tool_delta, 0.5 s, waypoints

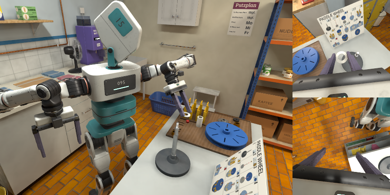R -335 507 556, 0 100 0, 80 0 59, 128. L 225 464 787, 40 79 -47, -76 0 -65, 47. Base. Camera 768, 1 44 90, 100 -3 0

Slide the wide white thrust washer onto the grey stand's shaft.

R500500500 L514575504480500524496 B500500500
